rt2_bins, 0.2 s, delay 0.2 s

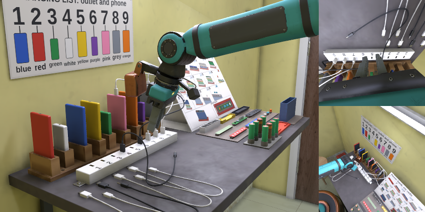R 618 140 110, 28 14 -95, -43 90 0, 23. Base. Camera -55 753 384, 71 -67 -23, -69 -73 -1

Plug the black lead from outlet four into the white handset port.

0 124 121 126 131 110 92 202 128 128 128
